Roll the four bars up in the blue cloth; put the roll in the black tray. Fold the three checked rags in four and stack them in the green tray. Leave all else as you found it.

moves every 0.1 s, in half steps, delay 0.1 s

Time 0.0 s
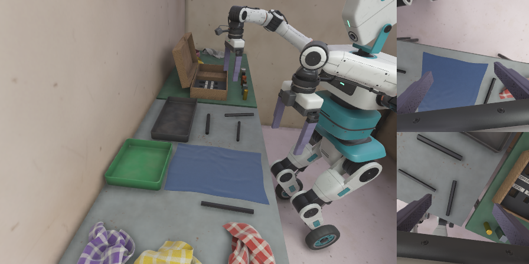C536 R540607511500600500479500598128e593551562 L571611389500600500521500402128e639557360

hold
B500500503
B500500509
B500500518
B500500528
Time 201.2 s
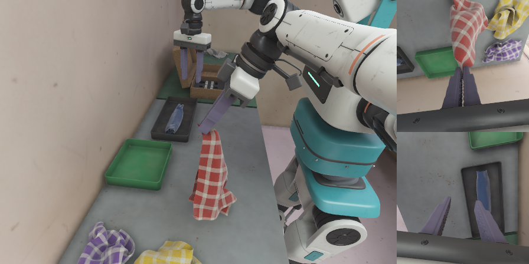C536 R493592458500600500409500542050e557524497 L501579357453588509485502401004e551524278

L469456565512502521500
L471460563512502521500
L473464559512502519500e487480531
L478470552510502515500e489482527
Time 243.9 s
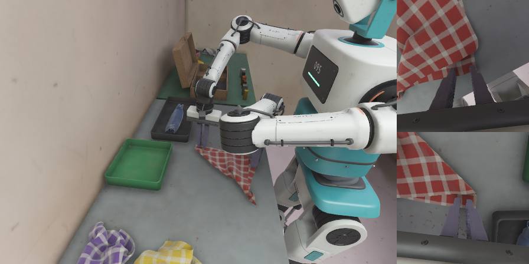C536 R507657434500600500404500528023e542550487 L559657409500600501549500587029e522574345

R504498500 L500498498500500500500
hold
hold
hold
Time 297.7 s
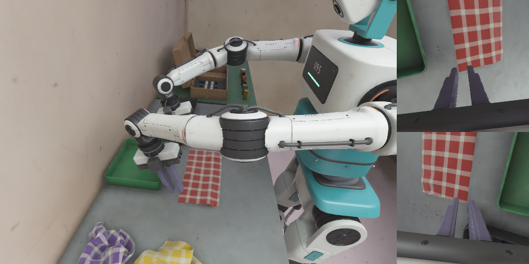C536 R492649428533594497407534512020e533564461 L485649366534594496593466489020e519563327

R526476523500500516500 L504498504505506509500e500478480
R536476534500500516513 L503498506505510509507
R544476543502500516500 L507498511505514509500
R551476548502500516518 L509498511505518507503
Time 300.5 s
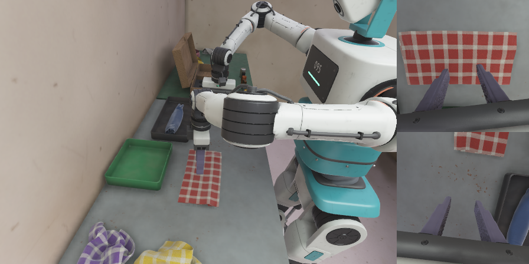C536 R521635456500600500401500513050e564539511 L504647393501600500501500400057e519553325

L507500509500514502500
L505500509500512502505
L503500506500510500500
L502500502500506500500
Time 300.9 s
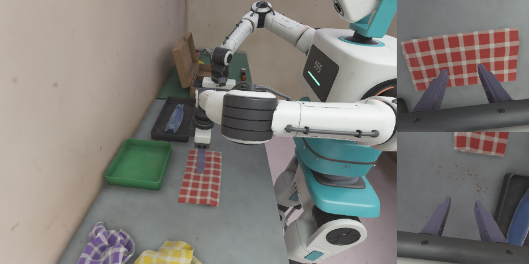C536 R521635456500600500401500513050e564539511 L505647395500600500490500400062e519552327

hold
L500500500
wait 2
L500510500500500500503
L500522500500500500504
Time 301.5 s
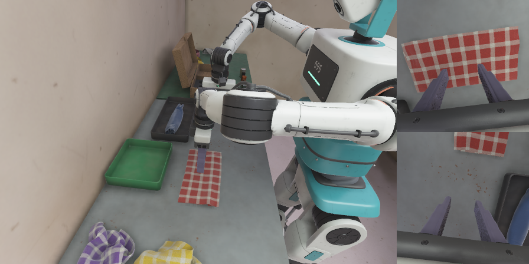C536 R521635456500600500401500513050e564539511 L505647395500600500489500401062e519552327

L502534498
L502542498500500500506
L502540498
L502532500
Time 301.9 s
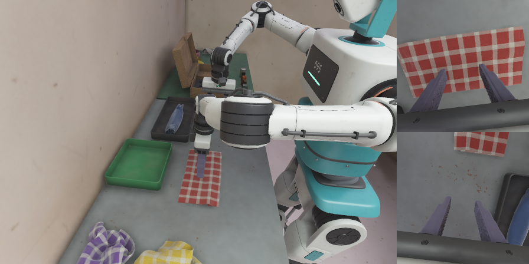C536 R521635456500600500401500513050e564539511 L506654395500600500489500401068e519556328

L500520500
L500512500
L500508500
hold
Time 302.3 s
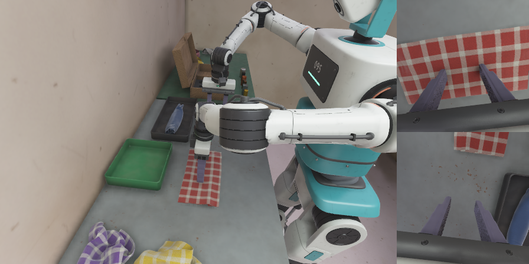C536 R521635456500600500401500513050e564539511 L506659395500600500489500401068e519559329

hold
hold
L500502500500500500493
hold
L500502500500500500493
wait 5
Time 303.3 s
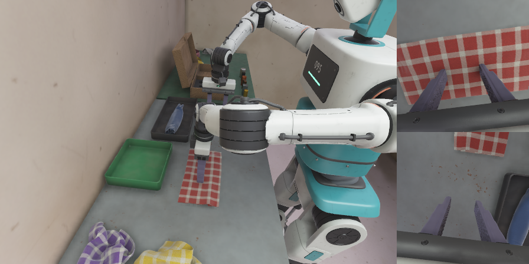C536 R521635456500600500401500513050e564539511 L506659395500600500488500401068e519559329

hold
hold
L500502498500500500495
hold
hold
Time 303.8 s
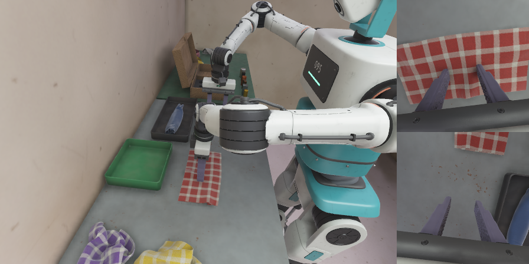C536 R521635456500600500401500513050e564539511 L506659395500600500488500401057e519559329

hold
L500502500500500500495
hold
hold
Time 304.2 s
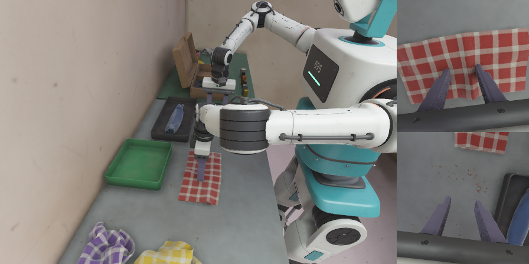C536 R521635456500600500401500513050e564539511 L506659395500600500488500401052e519559328

hold
L500502500500500500495
hold
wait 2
L500502500500500500494
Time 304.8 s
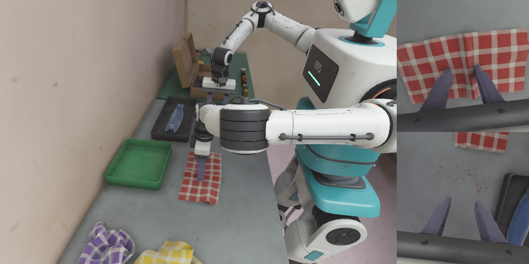C536 R521635456500600500401500513050e564539511 L506659395500600500488500401047e519559328

hold
hold
hold
L500502500500500498495
hold
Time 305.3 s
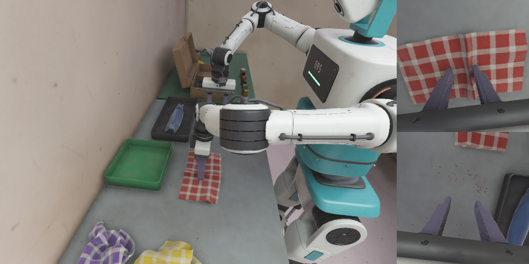C536 R521635456500600500401500513050e564539511 L506659395500600500488500401042e519559329

L500502500500500500500
hold
L500502500500500500495
hold
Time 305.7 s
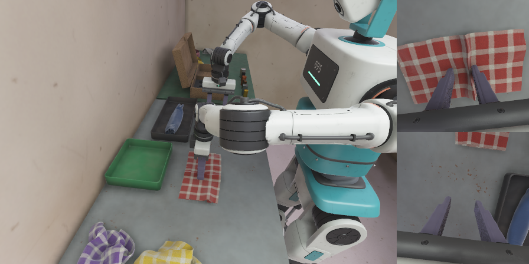C536 R521635456500600500401500513050e564539511 L506659395500600500488500401037e519559329

hold
hold
L500502500500500500494
hold
hold
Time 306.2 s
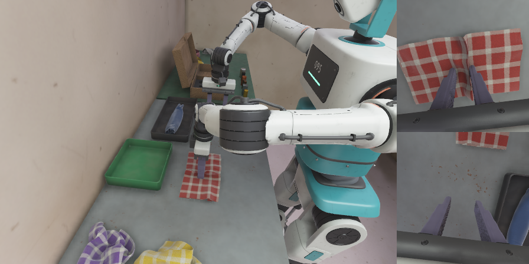C536 R521635456500600500401500513050e564539511 L506659395500600500488500401027e519559329

hold
L500502500500500500495
hold
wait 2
L502502500500500500495
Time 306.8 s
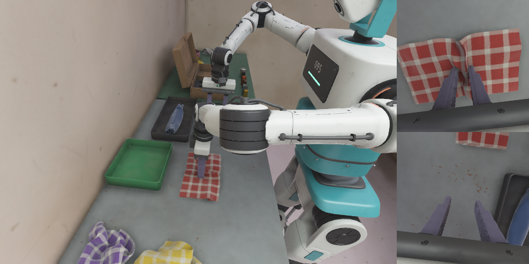C536 R521635456500600500401500513050e564539511 L506659395500600500488500401023e519559329

hold
hold
hold
L500502500500500500494
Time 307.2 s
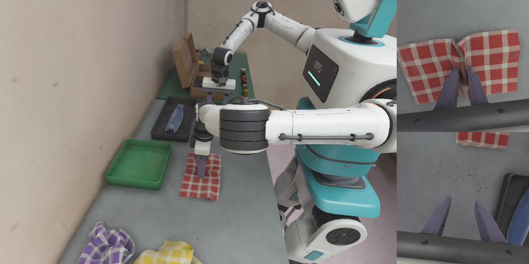C536 R521635456500600500401500513050e564539511 L506659395500600500489500401018e519559329

hold
hold
hold
L500502500500500500493
L500502500500500500493
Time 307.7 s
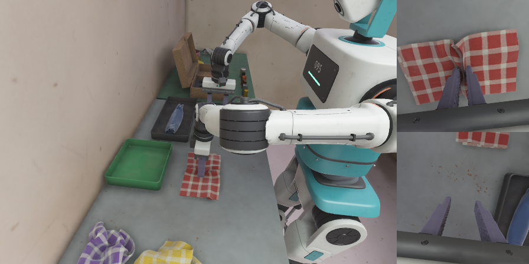C536 R521635456500600500401500513050e564539511 L506659395500600500489500401007e519559329

hold
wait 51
L500494500
L502484500
L500470500
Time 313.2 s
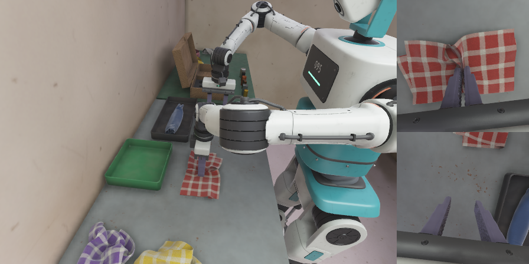C536 R521635456500600500401500513050e564539511 L506659395500600500488500401007e519559329

L500458500
L500454500
L500452500
L496450500500496500500
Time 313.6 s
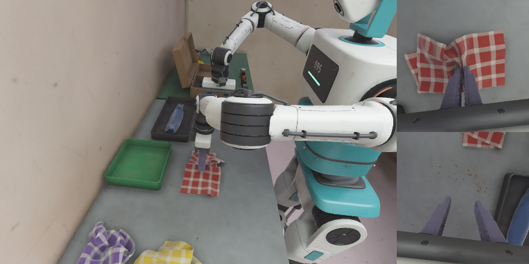C536 R521635456500600500401500513050e564539511 L506651395500600500488500401007e519555327

L492444501500494502500e502466496
L486438502500488502500e504462498
L482434502502484504500e506458497
L478434502501482506500
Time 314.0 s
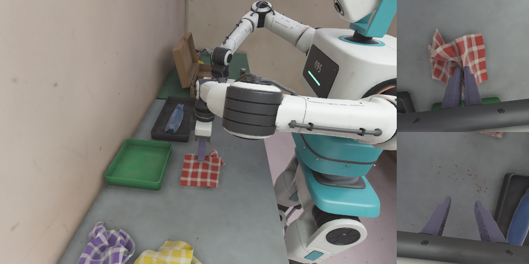C536 R521635456500600500401500513050e564539511 L505641395499600500492500400006e520547325

L475432503501482506500
L475440503501480506500
L480448502501482506500
L484462500502488504500
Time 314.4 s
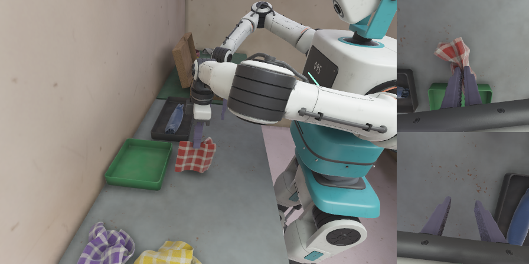C536 R521635456500600500401500513050e564539511 L499625396494600501508501400006e521539324

L490476501500492502500
L494488501
L498496502500498500500
hold
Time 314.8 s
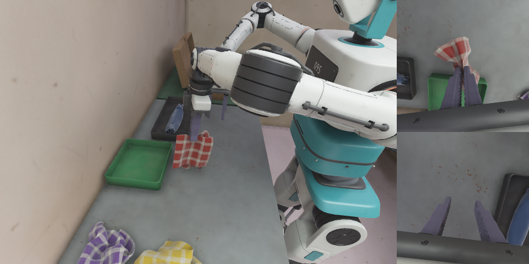C536 R521635456500600500401500513050e564539511 L497619396492600500514502401006e522537325

hold
hold
hold
hold
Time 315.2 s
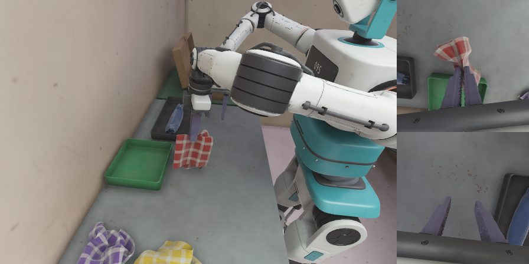C536 R521635456500600500401500513050e564539511 L497619396492600501515502401006e522537324

hold
hold
L498498500500498500500
L494496499502494502500
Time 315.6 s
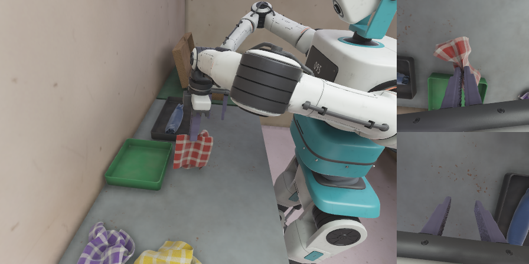C536 R521635456500600500401500513050e564539511 L497619396492600501515502401006e522537324

L488494501502488504500
L484492502502482504500
L479488504504478504500
L477486504504474504500
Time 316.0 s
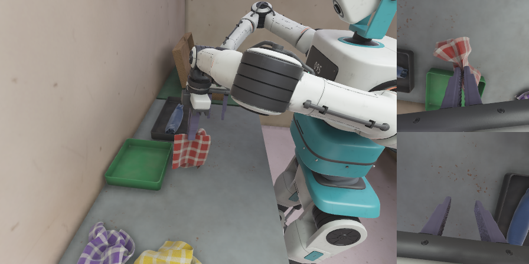C536 R521635456500600500401500513050e564539511 L494617396489599501523503403006e522536325

L473486503505470507500
L472486503505468507500
L468486502505468509500
L465486504507468509500
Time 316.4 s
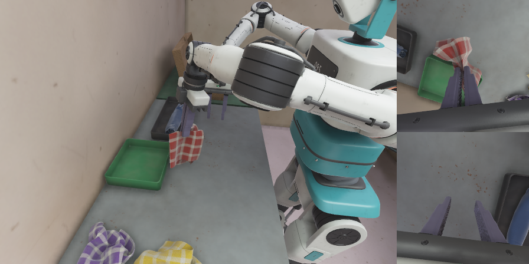C536 R521635456500600500401500513050e564539511 L489614397485599502543508410006e523534325

L465488504507466509500
L465490504509466509500
L465494504509470509500
L464494502509470509500
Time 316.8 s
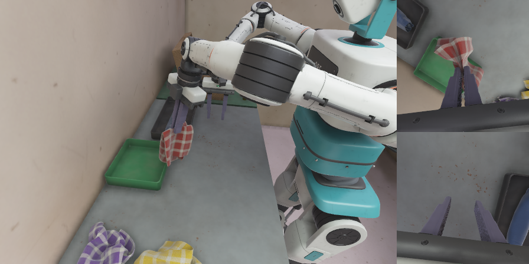C536 R521635456500600500401500513050e564539511 L481612398478598502563516424006e523533327

L465498504509470507500e501494510
L465500504509472509500
L461500504511470511500
L457502503513468511500
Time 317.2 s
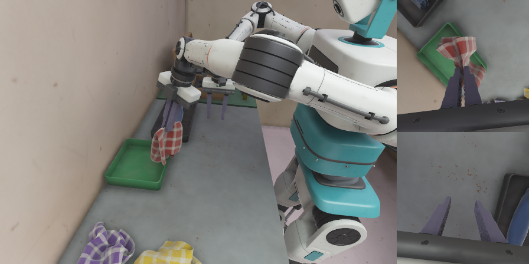C536 R521635456500600500401500513050e564539511 L473611398471596503577525441006e523533329

L457504503513468511500
L455504503513468511500
L455502503515470512500
L455504505515472512500
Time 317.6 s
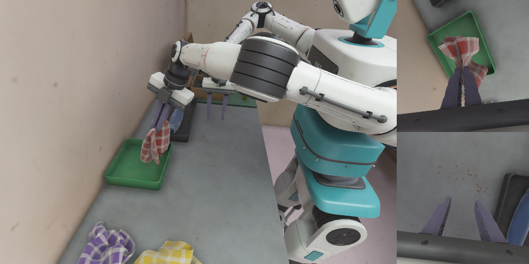C536 R521635456500600500401500513050e564539511 L464612399463593504586536465006e522534331

L455504503513476511500
L455506503511480511500
L459506504509486511500
L461508504505490511500
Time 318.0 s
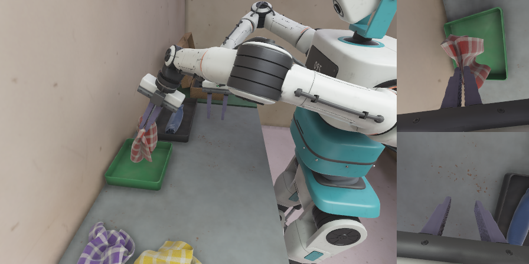C536 R521635456500600500401500513050e564539511 L454613400454589505588546485006e522537333

L461514504503496508500
L461524504503500508500
L463534506501500508500
L465538504501500508500
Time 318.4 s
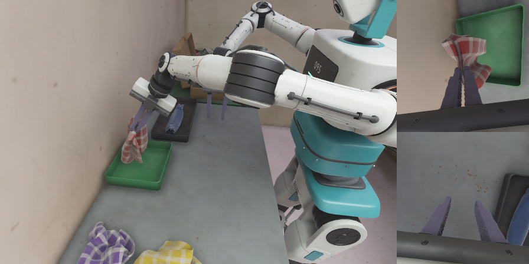C536 R521635456500600500401500513050e564539511 L446616401448585506585552490006e521541336

L472532503501500506500
L482524502502500504500
L492512501
L498504500500500502500
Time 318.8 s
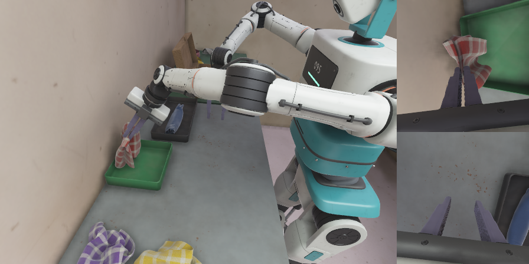C536 R521635456500600500401500513050e564539511 L440623401445583506583555491006e520547339

L500500500
hold
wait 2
L500498500
hold
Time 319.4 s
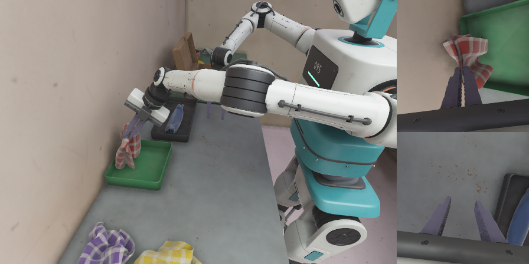C536 R521635456500600500401500513050e564539511 L439624401444583506582556490006e520547339

hold
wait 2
L500500496 B500500499
R502500502 L502500496 B501500497
R504500504 L503500494500498500500 B502500495
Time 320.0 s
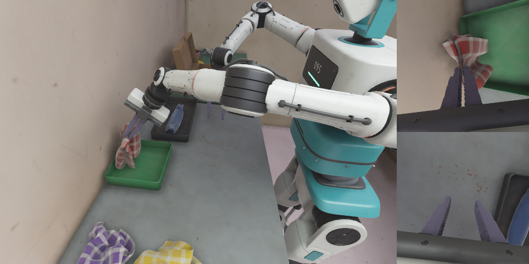C536 R521635457500600500401500513050e564539511 L440624401444583506582556490006e520547339

R503500506 L503500490 B503500493
R503500506500502500500 L506500487500498500500 B503500490
R505500507 L508500483500498500500 B504500488
R505500507500502500500 L508498479500496500500 B505500487
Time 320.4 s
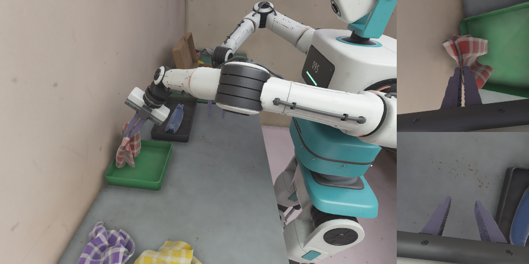C536 R522635460500600500401500516050e566539513 L440624404444583507582556489006e518546339

R504500504500502500500 L507498471500494500500 B505500485
R504500504500502500500 L508500469 B505500484
L510500465500496500500 B506500484
R502500502 L510500463500494500500e501484476 B506500483
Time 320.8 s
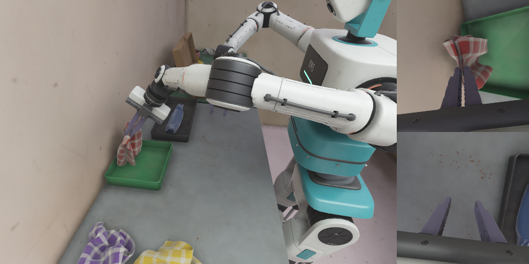C536 R524635466500600500402500522050e571539516 L440623406444583508582556488006e513544339

R500500502 L506502460500492498500 B506500483
R502500502 L508500461500492498500 B506500483
L509500459500494500500 B505500484
R498500498 L507500458500494500500 B505500486
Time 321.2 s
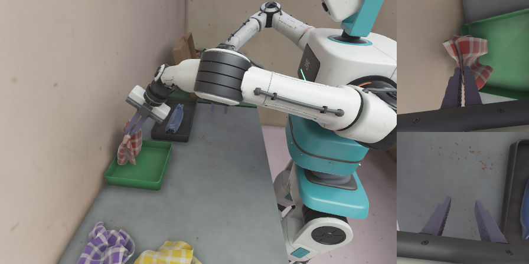C536 R526635471500600500404500527050e576539519 L440623406445583508582556488006e508541338

L506500462500494500500 B504500487
R496500496 L506500466498494500500 B504499488
R496500498 L504500468498494500500 B503499490
R496500496500498500500 L503498472500496500500 B503500493
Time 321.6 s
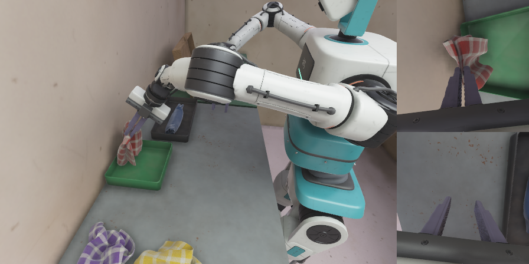C536 R527635474500600500405500530050e579539521 L440623406445583507582556488006e504539337

R495500493 L501500474500496500500 B502501495
R493500491500498500500 L500502478500496500500
R495500493500498500500 L500502486
R496500496 L501498492500498500500
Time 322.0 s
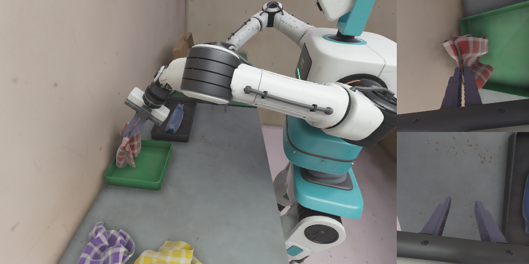C536 R526635474500600500405500530050e578539521 L439624402444583506582556490006e503538334

R496500498500498500500 L500498496
L498500496
hold
hold
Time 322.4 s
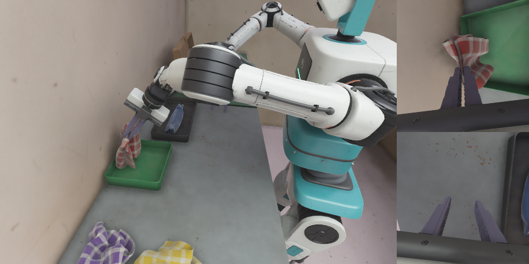C536 R525635473500600500404500529050e577539520 L439623401444583506582556490006e503538333

hold
hold
hold
hold
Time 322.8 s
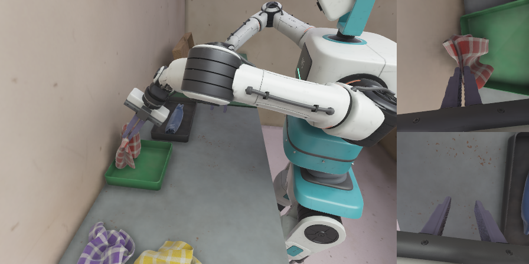C536 R525635473500600500404500529050e577539520 L439623401444583506582556490006e503538333

hold
hold
hold
hold
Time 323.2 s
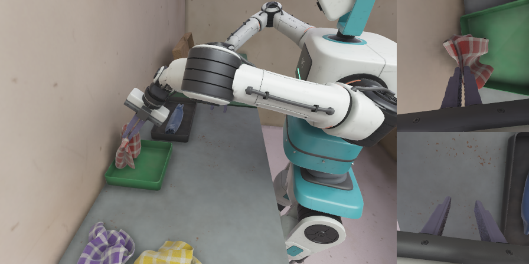C536 R525635473500600500404500529050e577539520 L439623401444583506582556490006e503538333

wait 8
L502492498498502498500
L507484495494506495500
L511472489491512491500
L514464485489516487500
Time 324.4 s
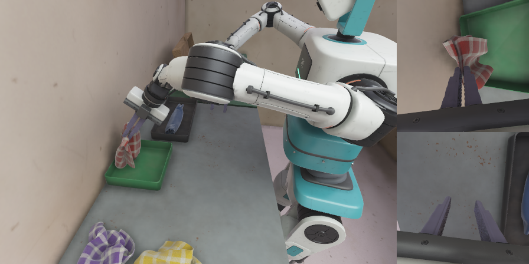C536 R525635473500600500404500529050e577539520 L440622401446584506583554488006e503537333

L514462481488520485500
L516462480486522484500
L516470480488524485500
L512480479488524485500
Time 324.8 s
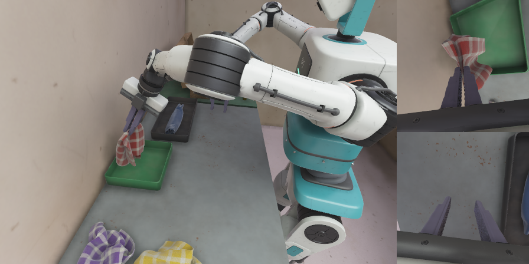C536 R525635473500600500404500529050e577539520 L443614397456590504585544471006e505533329

L509492475488524485500
L507498473487526487500
L504502466489528489500
L504502460489528489500
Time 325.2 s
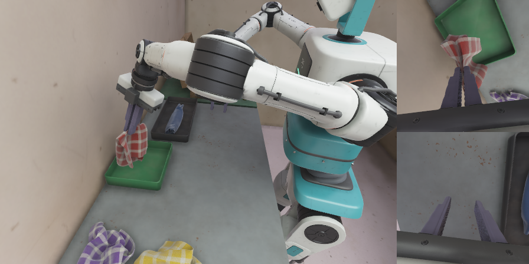C536 R525635473500600500404500529050e577539520 L445611392467594504582531452006e505533326

L503502454489530489500
L501502452489532489500
L502504448489534489500
L502504446489536489500
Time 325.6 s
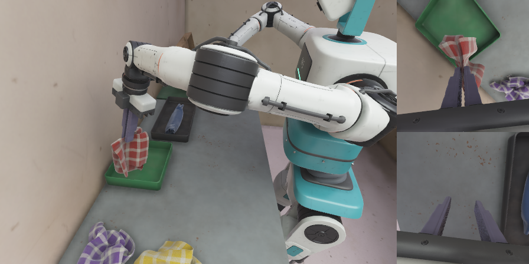C536 R525635473500600500404500529050e577539520 L446612384474597503573521435006e506535320

L500504444491536489490
L500504444491536489500
L500506446493536489500
L498506447493534489500e506504483
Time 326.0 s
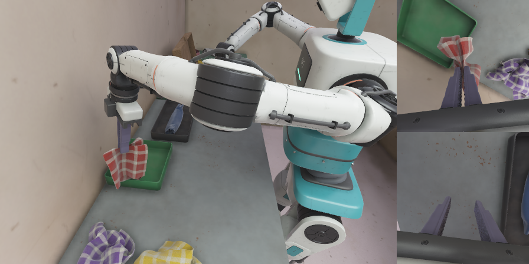C536 R525635473500600500404500529050e577539520 L446612370484599502551510415005e507537314

L498506449493534491500
L497506451495534491500
L497508455497532492500
L496510459497530494500
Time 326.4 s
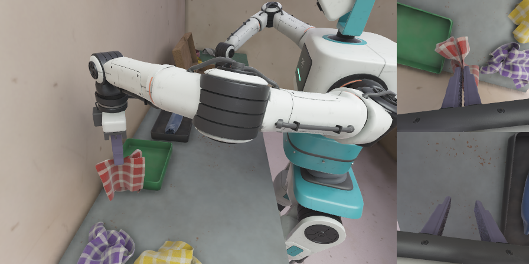C536 R525635473500600500404500529050e577539520 L446614359492600501528503404005e508539310

L496520463497530494500
L498532466497530494500
L496546467498528496500
L495554469498526496500
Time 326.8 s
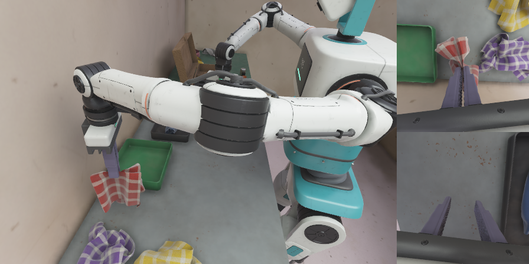C536 R525635473500600500404500529050e577539520 L445618351497600500506500400005e508542308

L497546475498520496500
L498534486498514498500
L499518494500508500500
hold
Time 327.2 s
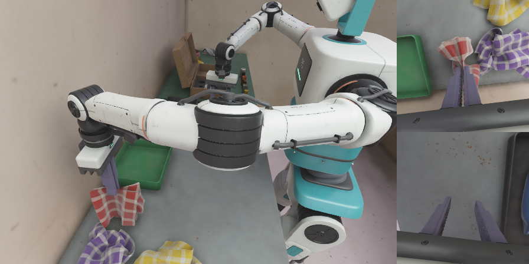C536 R525635473500600500404500529050e577539520 L444628346500600500490500400005e507547307

hold
hold
hold
hold
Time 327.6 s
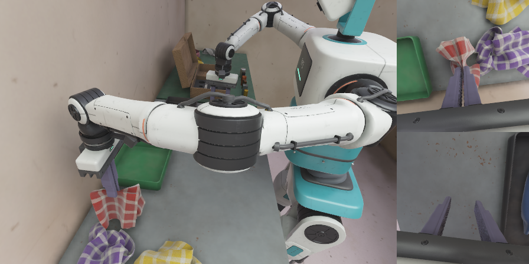C536 R525635473500600500404500529050e577539520 L444629345500600500489500401005e508548307

hold
hold
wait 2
L503508512
L503518525
